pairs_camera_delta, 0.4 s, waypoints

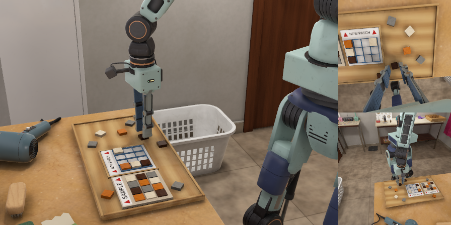R -69 38 1288, -1 90 44, -49 -39 78, 31. Base. Camera 653, 0 -90 -44

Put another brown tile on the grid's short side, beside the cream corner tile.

position x=+0 y=+9 z=+5 rotation rx=+0.0 ry=+0.0 rz=+0.1 | base forward=+0 left=+0 turn_left=+0.0
